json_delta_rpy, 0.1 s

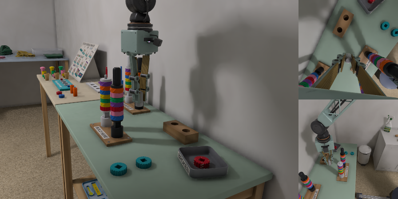R 975 -93 137, 1 0 -100, -93 -37 -1, 25. Camera 559 -885 377, 48 83 -27, 87 -49 3

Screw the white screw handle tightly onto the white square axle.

{"arm": {"position": {"x": -4.0, "y": 2.4, "z": 21.8}, "rotation": {"roll": -0.1, "pitch": 0.0, "yaw": 3.7}, "grip": 0.00}}
